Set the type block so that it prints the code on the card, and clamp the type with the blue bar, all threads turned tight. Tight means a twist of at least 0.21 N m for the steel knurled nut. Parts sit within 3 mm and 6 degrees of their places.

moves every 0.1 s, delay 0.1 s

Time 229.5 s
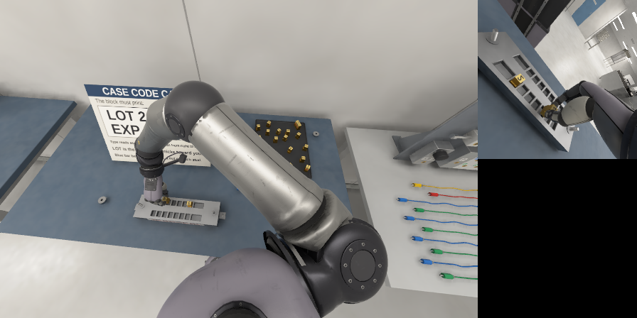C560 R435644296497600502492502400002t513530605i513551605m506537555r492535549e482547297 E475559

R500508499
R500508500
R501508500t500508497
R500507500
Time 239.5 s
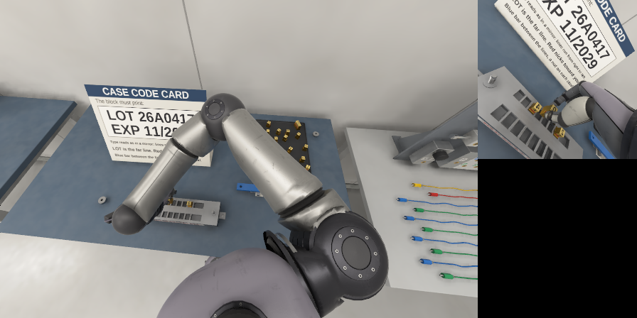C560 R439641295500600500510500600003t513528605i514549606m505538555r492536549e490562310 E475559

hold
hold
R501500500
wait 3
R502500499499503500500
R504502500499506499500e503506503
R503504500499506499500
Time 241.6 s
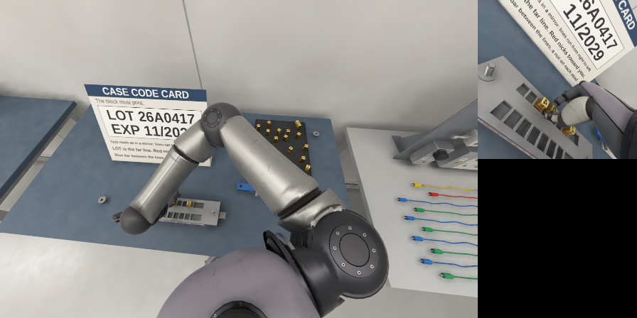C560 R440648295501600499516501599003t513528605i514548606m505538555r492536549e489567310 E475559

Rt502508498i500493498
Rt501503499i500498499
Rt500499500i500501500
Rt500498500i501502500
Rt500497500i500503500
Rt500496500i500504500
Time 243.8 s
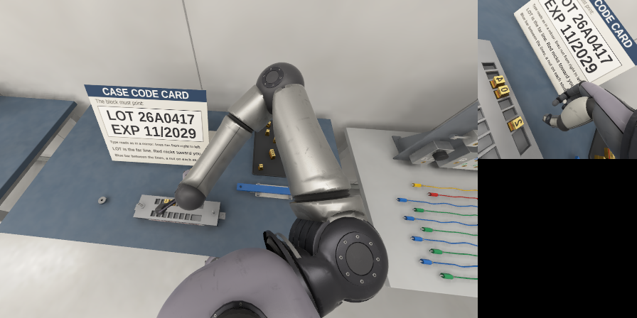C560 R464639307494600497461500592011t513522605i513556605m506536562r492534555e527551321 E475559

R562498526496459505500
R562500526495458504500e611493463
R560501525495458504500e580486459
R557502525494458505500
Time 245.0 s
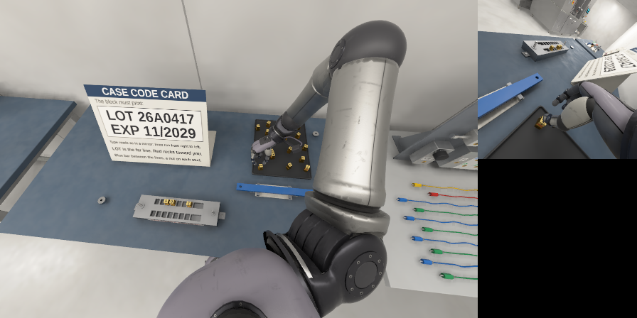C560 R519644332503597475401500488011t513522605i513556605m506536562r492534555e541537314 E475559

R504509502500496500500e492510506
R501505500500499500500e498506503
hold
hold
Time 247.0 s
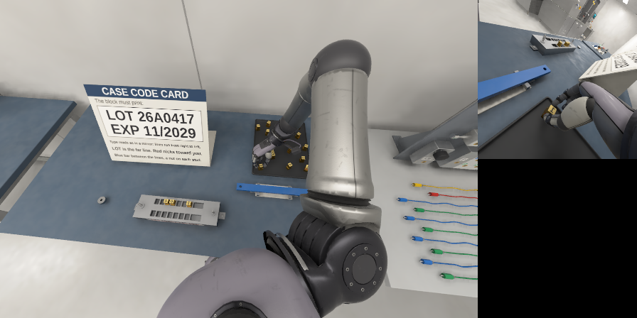C560 R519652332504597474401500484007t512526605i513554606m506536562r492534555e539544318 E475559

R499501499t500506500i500494500
Rt500506500i500494500
Rt500502499i500498499
R500498499t501506498i501494498m500500499r500500499
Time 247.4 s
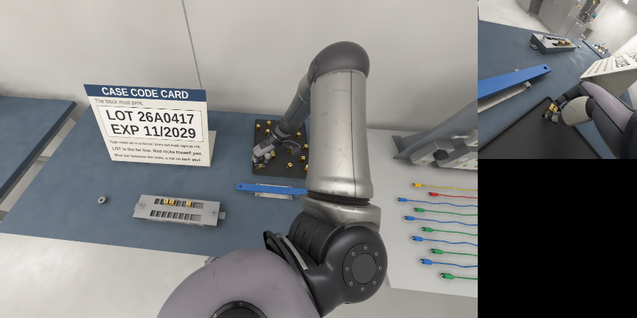C560 R519652332504597474401500484003t512528606i513550606m506536562r492534555e539544318 E475559

R500491499t501508497i501494497m500500497r500500497
R498483499t501509497i501492498
R491474496500504500500m500500497
R482470492500510499500t501508498m500500497r500500498e501471486
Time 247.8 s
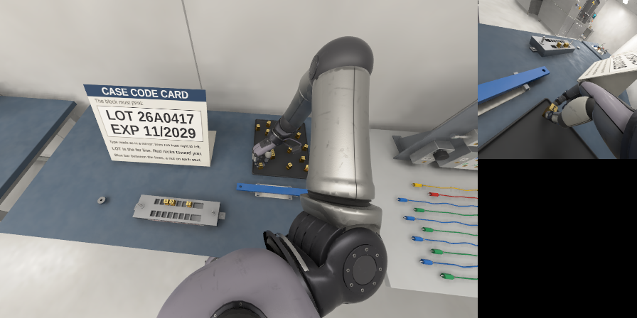C560 R518648332504597474401500485002t512529604i513550606m506537559r492534553e538540316 E475559

R467473486500519500500r500500498
R454479481500527500500
R445485477500533500500m500500498r500501498
R443488476500534500500e529490487
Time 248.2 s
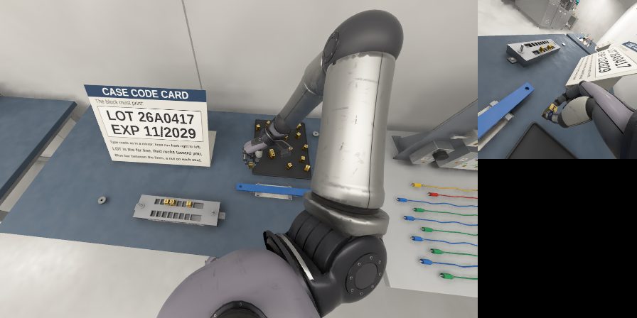C560 R501640325495597475402500520002t512529605i513550606m506537557r492534550e540530311 E475559

R453491478500528500500
R465495482499520500500e559526498
R472498482498514500500e575556500
R476497487499513500500
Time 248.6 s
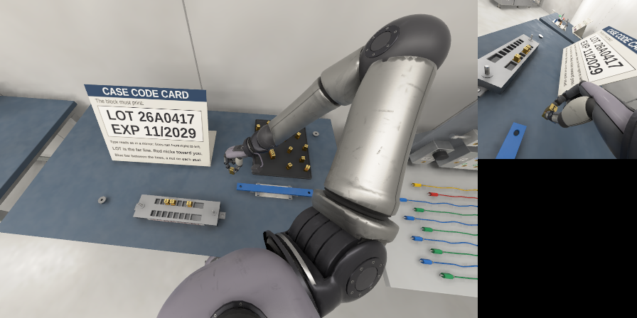C560 R488638318489596475410501544002t512529605i513550606m506537556r492535549e559538310 E475559

R479495491500514500500
R474494491502520499500
R461495487502526499500
R448495482502531500500
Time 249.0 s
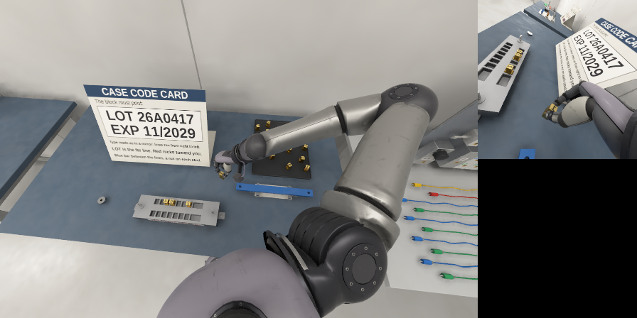C560 R477637314486597479424502565002t512529605i513550606m506537556r492535549e570560311 E475559

R440495479501534501500
R437495475501536502500
R436496473501537502500
R437498472501536502500
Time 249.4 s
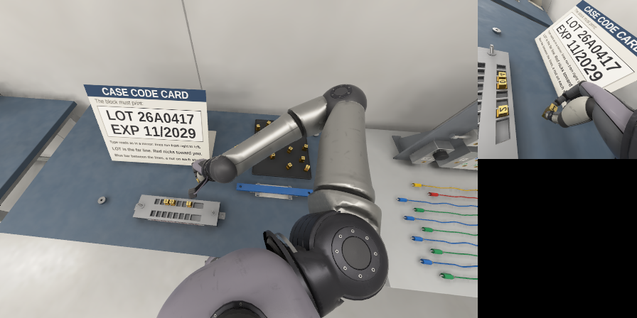C560 R458636308478597487453501588002t512529605i513550606m506537556r492535549e543567323 E475559

R439499472501535501500
R444501474501533501500
R451502477501529500500e423522480
R461503481500524500500
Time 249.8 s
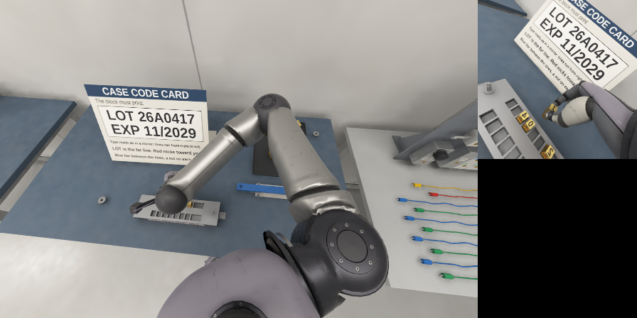C560 R438636299474597498492500600002t512529605i513550606m506537556r492535549e510574320 E475559

R471505485500518500500
R481507490500512501500
R490508495
R497507498
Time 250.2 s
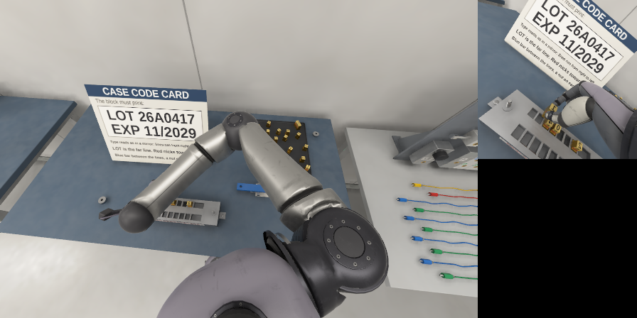C560 R430639296474597502510501600002t512529605i513550606m506537556r492535549e498579314 E475559

R500506500
hold
hold
R500500499
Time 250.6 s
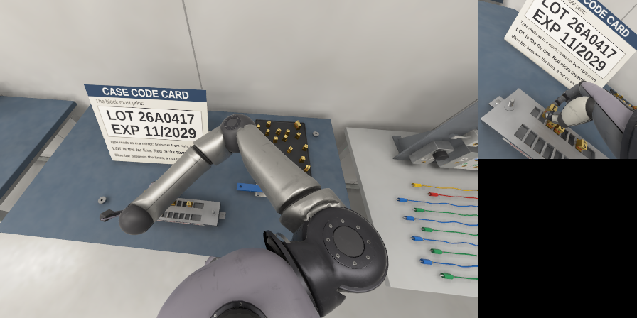C560 R430641296474596502510501600002t512529605i513550606m506537556r492535549e497580314 E475559

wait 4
R501500500
hold
hold
hold
R501500499504502499500
R501501498508503498500
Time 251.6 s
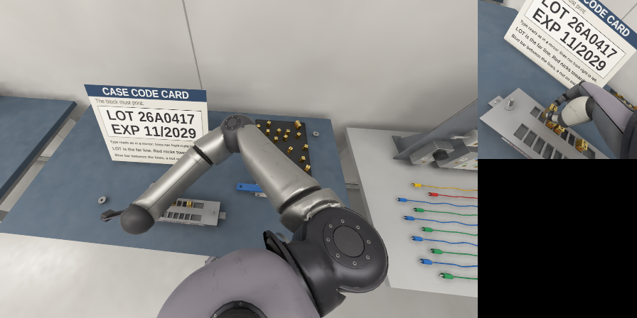C560 R430641296474596502510501600002t512529605i513550606m506537556r492535549e497580314 E475559

R501503497
R500505498
R501507499
R501508500
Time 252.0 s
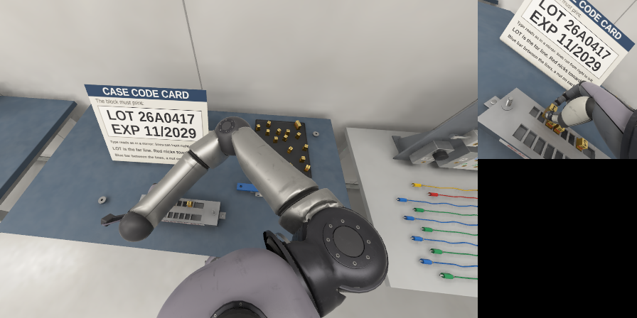C560 R430642296476597509512494599002t512529605i513550606m506537556r492535549e495580312 E475559

R500508499
R500507499
R500507499
R500508500
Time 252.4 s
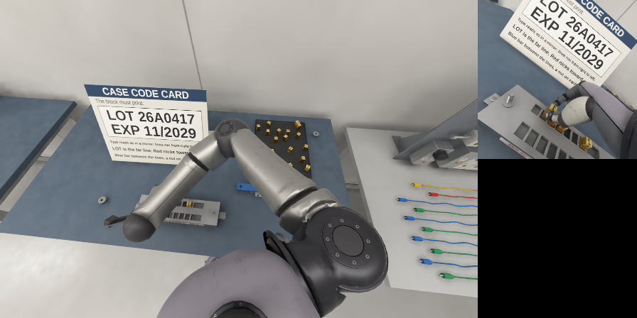C560 R430646295476597509512494599002t512529605i513550606m506537556r492535549e494582312 E475559

R500508500e500509498
R500508499e500509498
R500505499e500505499
hold
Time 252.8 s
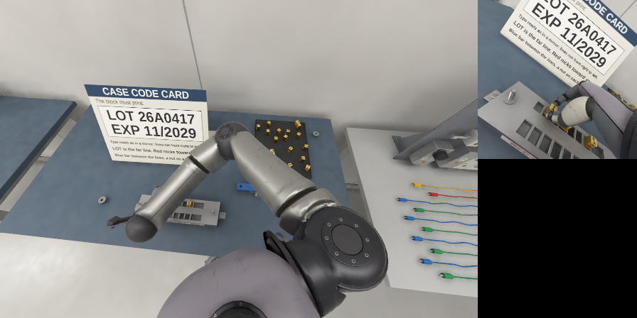C560 R430648295476597509512494599002t513529605i513550606m506537556r492535549e494584311 E475559

hold
R500500500
hold
Rt501506499i501494498m500500499
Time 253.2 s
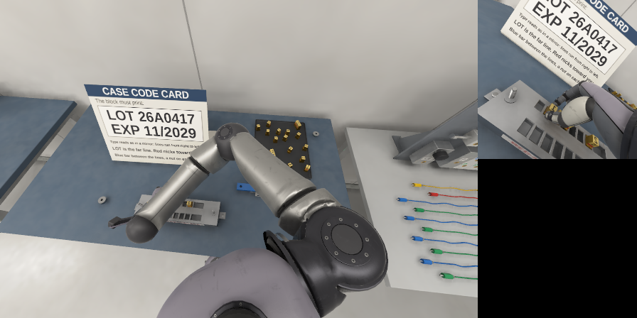C560 R430649295476597509512494599002t513529605i513550606m506537556r492535549e494584311 E475559

Rt500502499i500498499
Rt500499500i500501500m500500501
R500499499t500498500i500502500m500500501
Rt500497500i499503500
Rt500496500i499504500
Rt500496500i499505500m500500502r500499503
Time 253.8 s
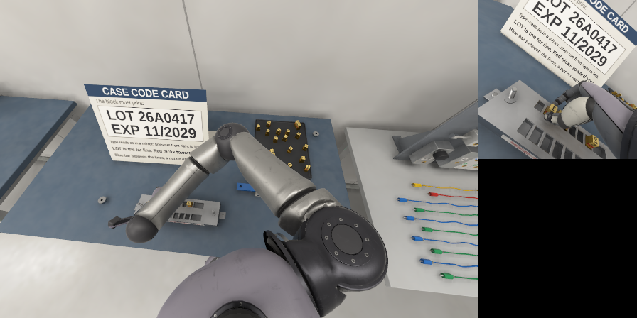C560 R430648295476597509512494599007t512525605i513553606m506537556r492535549e494584311 E475559

Ri500503500r500499504
Rr500499504
Rm500500502r500500503
Rr500500502
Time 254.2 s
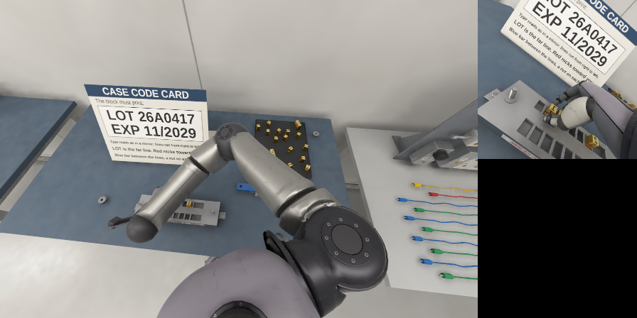C560 R430648295476597509512494599011t512523605i513556606m506537560r492534555e494584311 E475559

hold
Rm499500502r500500501
R500499500
R500497500
R501489500m500500502
R503482501500499500500
R514479507500493499500
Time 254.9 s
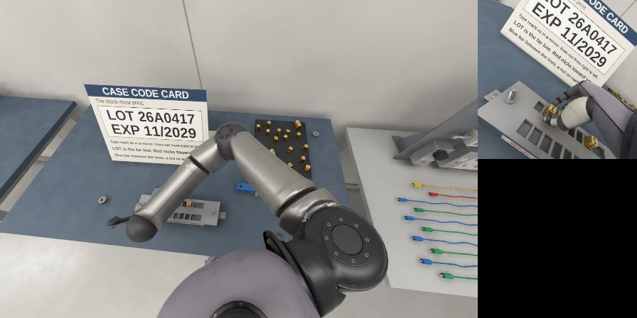C560 R430646295476597509512494599011t512523605i513556606m505536562r492534555e495582312 E475559

R528481515500485498500
R544486523500477497500e559473529
R554490528499472496500e577470529
R560493530500470495500e588470521
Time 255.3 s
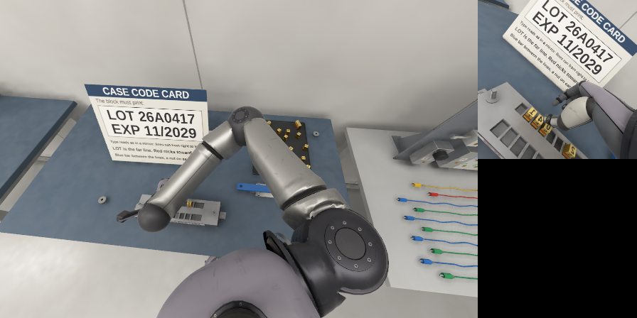C560 R441641301477597505492493599011t512522605i513556606m505536562r492534555e513573321 E475559

R560494530500469495500e595471510
R560495529500468495500
R560497529500468495500
R560498529501468496500
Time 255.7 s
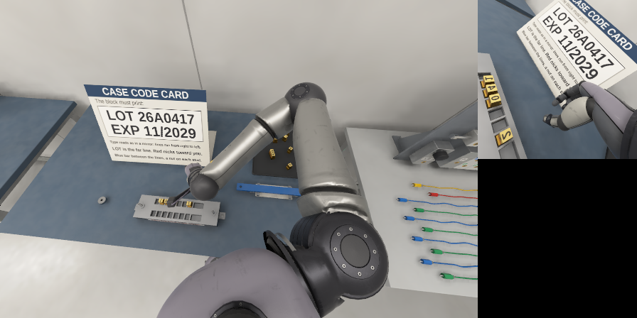C560 R463639312483598497455495589011t512522605i513556606m505536562r492534555e547563322 E475559

R559499529502468496500
R559499529502468496500
R557500528502468496500
R553501526502468498500
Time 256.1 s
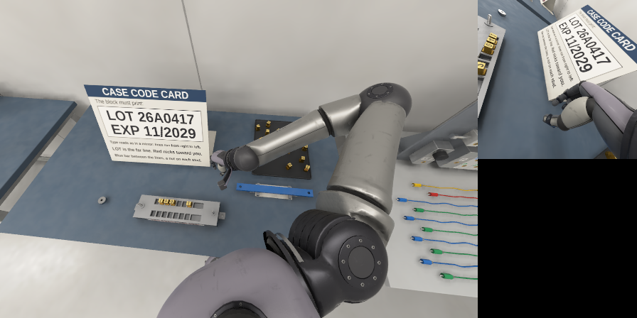C560 R484639323491599493424497565011t512522605i513556606m505536562r492534555e573556309 E475559

R552502527503470499500
R555501533505472498500e438423501
R559499536506472497500e432443506
R560500533505470497500e448474509
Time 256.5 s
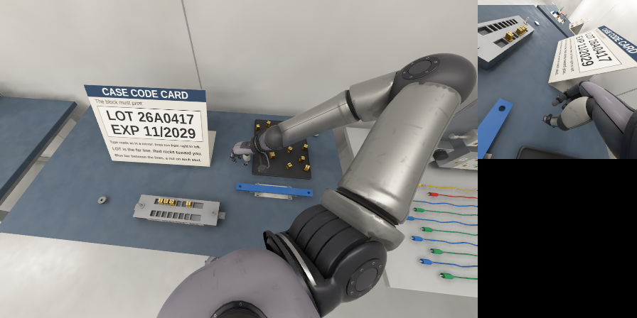C560 R504640333494600494406496533011t512522605i513556606m505536562r492534555e559534307 E475559

R559504528503469497500e471499512
R554507524503471497500e485513514
R547509521503475498500e488517515
R535510516502481499500e491519514
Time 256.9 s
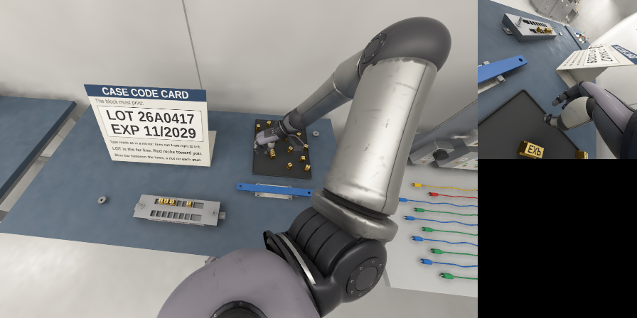C560 R524642343498600498400498497011t512522605i513556606m505536562r492534555e551535311 E475559

R525511511502486499500e492518513
R514510506501492499500e492515510
R507508503e492510507
R501505501e495506504
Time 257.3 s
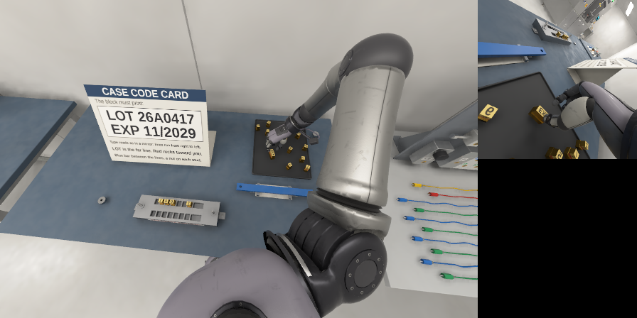C560 R533646348499600500402499480011t512522605i513556606m505536562r492534555e548541315 E475559

R499502499e498503502
Re499501501
hold
hold
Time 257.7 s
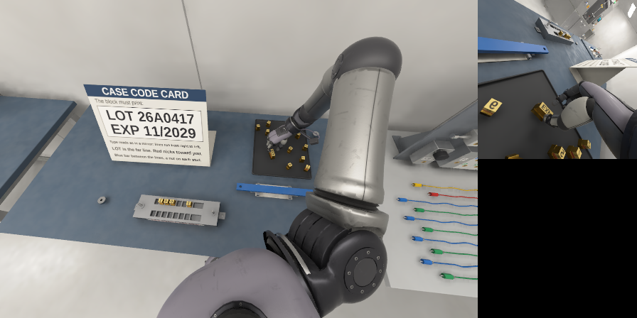C560 R533647348499600500402499480011t512522605i513556606m505536562r492534555e547541315 E475559

hold
hold
hold
R498499499
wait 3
R498503499
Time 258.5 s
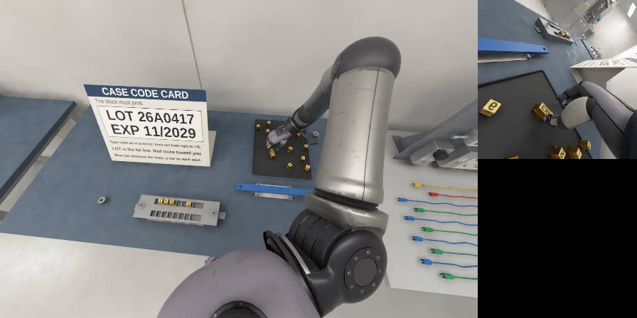C560 R533647348499600500402499480011t512522605i513556606m505536562r492534555e547541315 E475559

R497508498
R497511498
R499511499
R500509499
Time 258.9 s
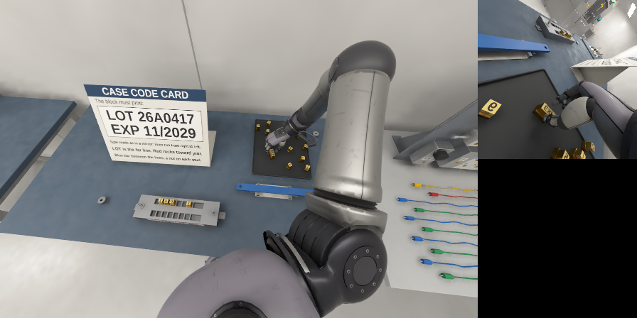C560 R532650347499600500402499480011t512522605i513556606m505536562r492534555e547544317 E475559

R500507499t500506499i500494499
R499504499t500507500i500493500
R499502499
R499501499t501500500i501494500
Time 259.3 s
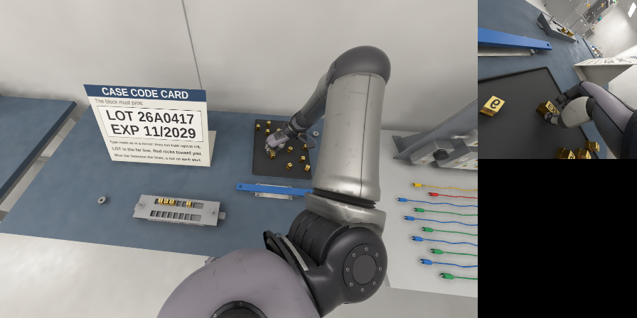C560 R532652347499600500402499480004t512527605i513551606m505536562r492534555e547545317 E475559

Rt500499499i501494499
Rt501507498i501494498m500500499
R499498499t501513497i501492497m500500497r500500498
R500491499t501514497i501492497
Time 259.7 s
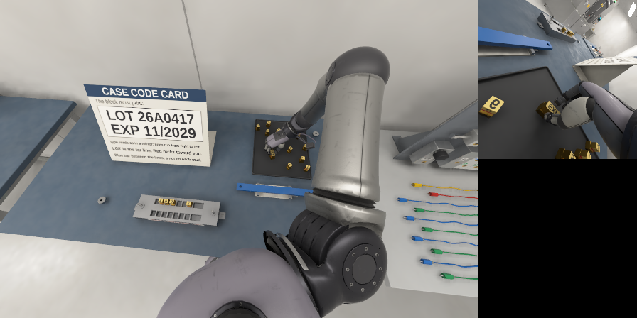C560 R532652347499600500402500480003t513528605i513549606m505537561r492534554e547546317 E475559

R498482498500499500500m500500497r500500497
R493474493500496500500t501511497i502490497m500500497
R485469487500493500500r500500498e492473489
R473472475500486500500t501510497i502489496m500500497r500500498e487471488
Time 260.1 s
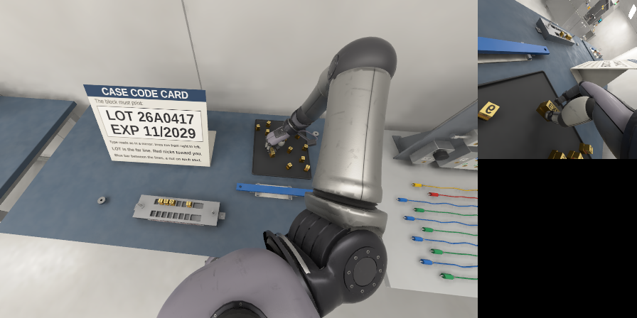C560 R530645345499600500403499477002t513529605i514550606m505537558r492534552e545539315 E475559

R462478465500481500500e480473488
R455484458500477500500m500500497r500500498
R452488456500476500500e461480490
R451490455500475500500m500500498r500500498
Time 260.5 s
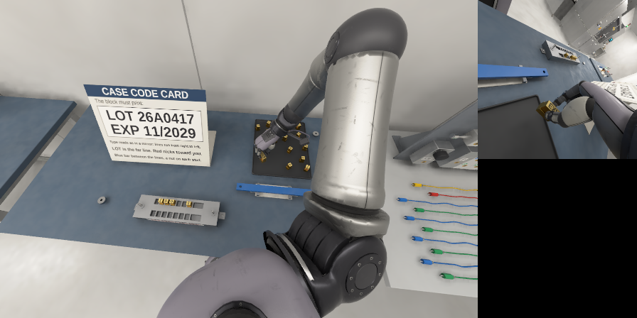C560 R516638332499600500412500453002t513529605i514549606m505537555r492534550e536530311 E475559

R451492454500475500500
R451494454500475500500
R451495454499475500500m500501499r500501499e464491488
R451495454499476500500e464493487
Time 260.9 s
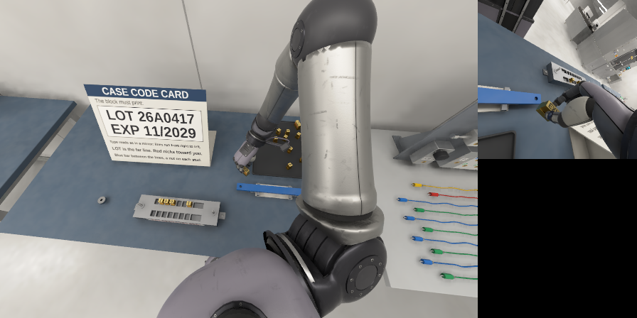C560 R499636317500600500431500428002t513529605i514549606m505537554r492534548e522525307 E475559

R450496454499476500500e463495486
R450497454500475500500
R451498454500475500500r500501499
R452499455500476501500
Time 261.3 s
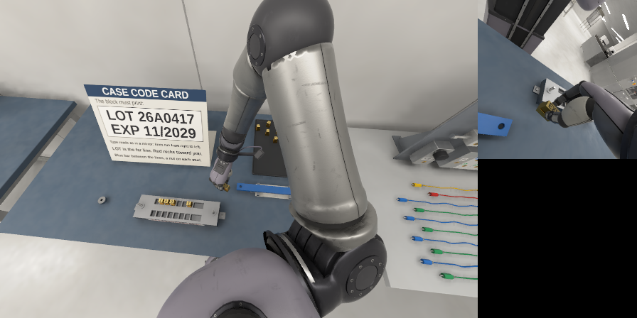C560 R479635299500600500459500409003t512528605i514549606m505538553r492535547e507524301 E475559

R453500456500477501500e462505480
R458502460499479501500e466507482
R464503466499482500500e472509487
R472505474500486500500e479510491
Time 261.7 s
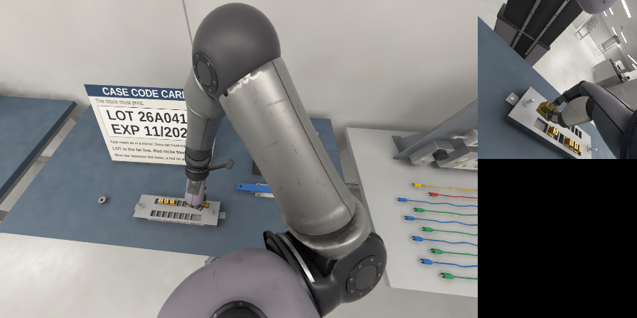C560 R466636287500600500481500402003t512528605i514549606m505538553r492536547e495526294 E475559

R479506481500489500500
R488507489
R495507495
R499506498500500501500
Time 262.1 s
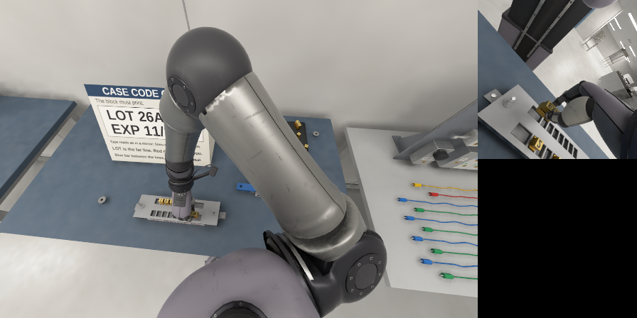C560 R460639282500600500490500400003t512528605i514549606m505538553r492536547e490529292 E475559

R500505499
hold
R500501500
hold
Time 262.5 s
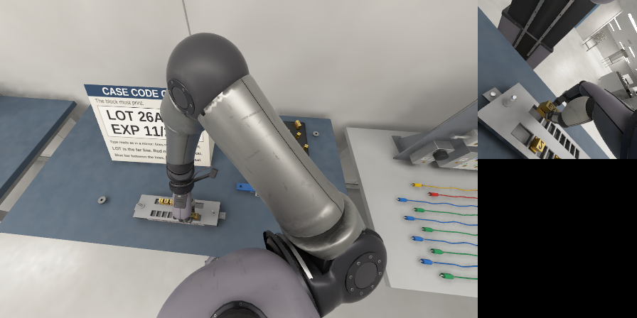C560 R460640281500600500490500400003t512528605i514549606m505538553r492536547e489530293 E475559

hold
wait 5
R501499500e502500503
Rt502510497i501490497e506502508
Re510503513
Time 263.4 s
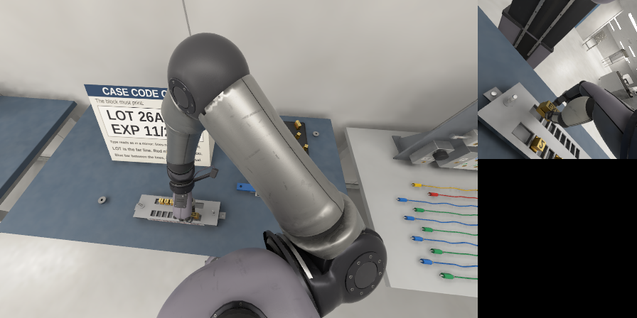C560 R461641282500600500490500400003t513528605i513549606m505538553r492536547e490531294 E475559

R500501499500501496500
R499503500499502489500e490508497
R499506500499503487500
R498508500499502490500
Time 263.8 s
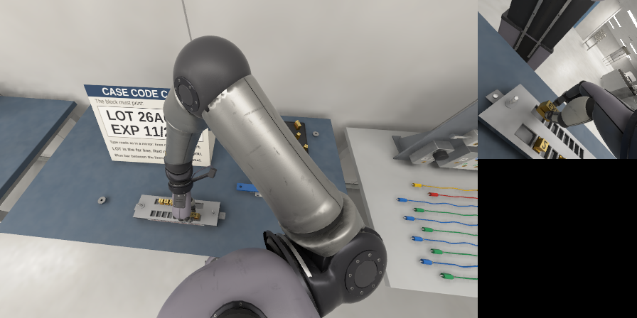C560 R461642282509600499488500401003t513529605i513549606m505538553r492536547e488533295 E475559

R499508500500501495500
R500508499
R500506499
R499504499
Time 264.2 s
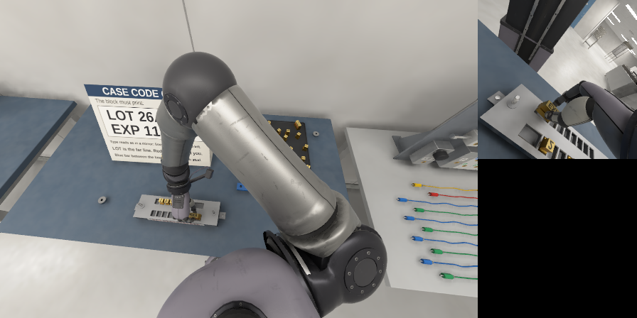C560 R461645282514599498487500401003t513529605i513549606m505538553r492536547e486536294 E475559

hold
R498501500500500501500
R499500500500500503500
R501500500501500507500
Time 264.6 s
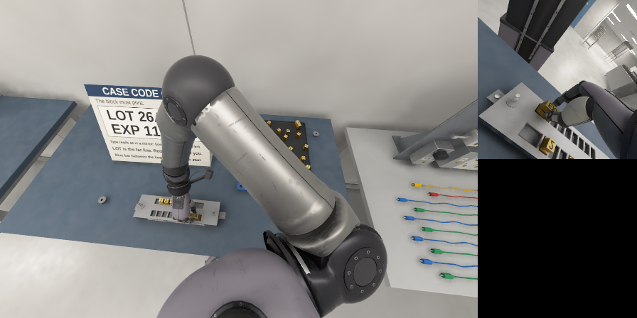C560 R460645282511599498487500401003t513529605i513549606m505538553r492536547e486537295 E475559

R503501499501500509500e510496507
R504503499501500510500
R503504499501500508500
R502505499
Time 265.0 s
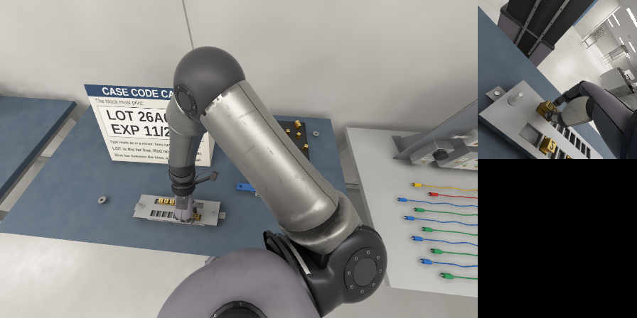C560 R461646282501600500487500401003t513528605i513549606m505538553r492536547e490535298 E475559

R500505499
R499505499
R500504500
hold
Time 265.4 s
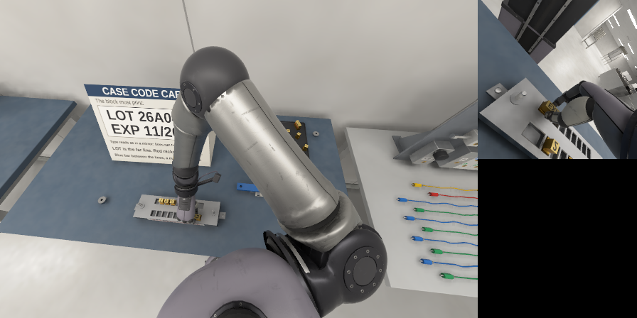C560 R461648282500600500487500401003t513528605i513549606m505538553r492536547e490537299 E475559

hold
Rt501510497
Rt501505499i501495499
Rt500499500i500501500
R500499499t500498500i500501500
Rt500497500i499502500
Rt500496500i499503500
Rt500495500i499506499m500499502r500499502
